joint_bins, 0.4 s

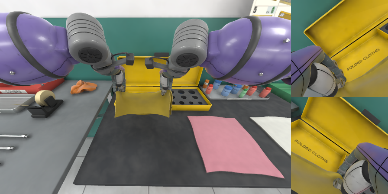R joints 134 39 -86 117 -114 88 -102, 527 -76 179, 1 0 -100, 100 0 1, 1, tips 18 44 121, 19 61 126, 5 59 125, -12 54 122. L joints 133 43 -84 118 -113 88 -106, 529 99 189, 2 0 -100, -100 1 -2, 0, tips 19 -51 120, 22 -58 126, 5 -52 124, -12 -49 122. Torso joints 341. Base. Head 0 38. Camera 197 0 413, 79 0 -62, 0 -100 0

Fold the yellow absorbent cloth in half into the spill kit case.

130 115 121 91 128 113 109 0 128 128 128 128 128 128 128 128 128 128 128 128 126 119 126 92 126 115 104 0 128 128 128 128 128 128 128 128 128 128 128 128 126 128 128 128 128 128
